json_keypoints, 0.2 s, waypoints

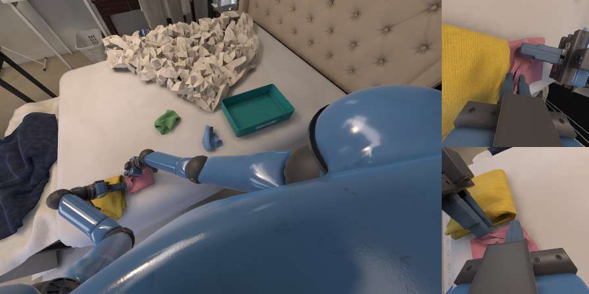R 545 309 34, 21 74 -65, 96 -27 0, 0. L 484 342 39, 14 -64 -76, -17 -77 62, 13. Base. Camera 88 -29 809, 42 -22 -88, -45 -89 0
{"right": {"points": [520.4, 220.9, 111.7, 535.4, 311.9, 34.2, 554.7, 306.5, 34.2]}, "left": {"points": [467.4, 418.4, 129.5, 481.3, 329.3, 48.7, 486.8, 354.4, 28.6]}, "base": [0.0, 0.0, 0.000]}

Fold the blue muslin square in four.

{"right": {"points": [520.3, 220.9, 112.0, 535.3, 311.8, 34.5, 554.6, 306.5, 34.6]}, "left": {"points": [466.7, 427.2, 136.4, 480.5, 338.0, 55.7, 486.1, 363.0, 35.5]}, "base": [0.0, -0.1, 0.000]}
